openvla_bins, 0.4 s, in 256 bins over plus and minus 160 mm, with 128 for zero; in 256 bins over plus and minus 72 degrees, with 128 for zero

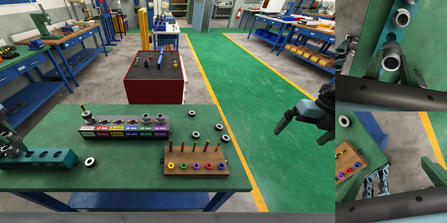R 424 78 424, 0 74 68, 94 23 -24, 110. L -590 92 484, -1 74 67, -20 -66 73, 31. Base. Head 0 42. Camera 600, 0 -74 -67

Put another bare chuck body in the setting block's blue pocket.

128 128 128 128 128 128 255 184 95 133 128 149 147 53 128 128 128 128 128
